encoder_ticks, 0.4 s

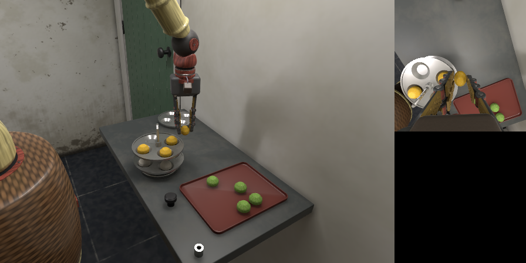R joints 0 19 33 91 -1 36 -58, 592 -5 902, 0 -1 -100, 86 -52 1, 30. Torso joints 244. Base. Camera 87 -620 1323, 59 64 -49, 75 -66 4
2051,2265,2429,3081,2035,2459,1385,30,244,0,0,2048

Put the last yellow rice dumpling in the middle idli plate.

1964,2158,2459,3198,2040,2423,1300,28,244,0,0,2048
